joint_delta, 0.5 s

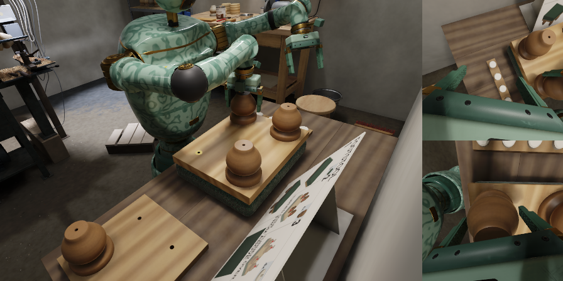R joints 107 3 -88 105 -121 111 -38, 379 57 130, 0 0 -100, 97 25 0, 110. L joints 118 71 -86 119 -111 90 -11, 512 276 232, 41 -27 -87, -56 -83 0, 110. Torso joints 230. Base. Camera 847 -623 568, -56 59 -58, 75 65 -7

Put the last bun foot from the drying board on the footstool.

R514498510497508512511500 B500500500
